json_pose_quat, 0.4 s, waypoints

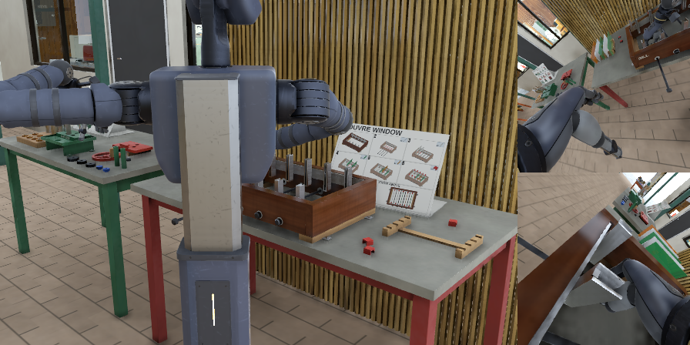R 602 -23 51, 2 -2 -100, 66 75 0, 4, tips 15 36 124, 24 56 125, 6 55 125, -10 40 58, -21 40 53. L 340 419 333, 0 0 -100, -95 30 0, 96, tips 15 12 123, 21 -106 124, 4 -106 125, -13 -107 122, -28 -104 102. Base. Camera -1283 -148 683, 96 3 -28, 3 -100 -1
{"right": {"position": [0.602, -0.023, 0.051], "rotation": [0.015, 0.354, 0.935, -0.007], "gripper": 0.004, "thumb": [0.015, 0.036, 0.124], "index": [0.024, 0.056, 0.125], "middle": [0.006, 0.055, 0.125], "ring": [-0.010, 0.040, 0.058], "little": [-0.021, 0.040, 0.053]}, "left": {"position": [0.340, 0.419, 0.333], "rotation": [0.000, -0.593, 0.805, 0.000], "gripper": 0.096, "thumb": [0.015, 0.012, 0.123], "index": [0.021, -0.106, 0.124], "middle": [0.004, -0.106, 0.125], "ring": [-0.013, -0.107, 0.122], "little": [-0.028, -0.104, 0.102]}, "base": [0.000, 0.000, 0.000]}

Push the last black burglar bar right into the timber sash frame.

{"right": {"position": [0.639, -0.054, 0.047], "rotation": [-0.003, 0.356, 0.934, -0.002], "gripper": 0.000, "thumb": [0.017, 0.057, 0.117], "index": [0.022, 0.047, 0.121], "middle": [0.005, 0.044, 0.120], "ring": [-0.011, 0.042, 0.056], "little": [-0.021, 0.041, 0.051]}, "left": {"position": [0.341, 0.419, 0.333]}}
